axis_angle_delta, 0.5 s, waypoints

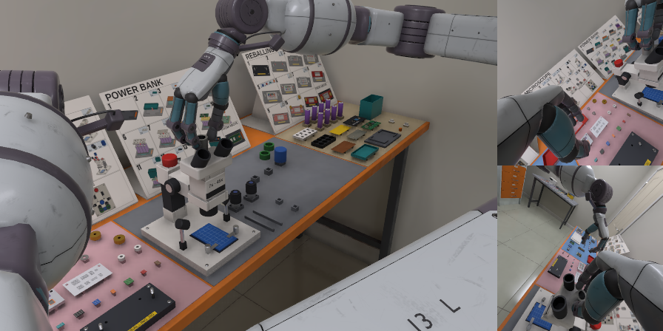R 717 128 263, 6 2 -100, 7 100 2, 25, tips 21 36 153, 29 81 154, 5 81 154. L 726 418 225, 0 0 -100, -94 33 0, 42, tips 21 -27 153, 30 -89 155, 6 -89 154. Base. Camera 129 645 608, 59 -66 -47, -75 -66 -2

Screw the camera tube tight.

right position: 0.1 0.0 0.0; rotation: 0.01 0.07 1.00 8.6; gripper: 0.4; thumb: 0.2 1.5 -0.4; index: 0.0 -0.8 -0.2; middle: 0.1 -0.7 -0.2
left position: 0.0 0.1 -0.1; rotation: -0.41 0.91 0.02 0.1; gripper: 4.2; thumb: 0.0 0.0 0.0
base: 0.0 0.0 0.0
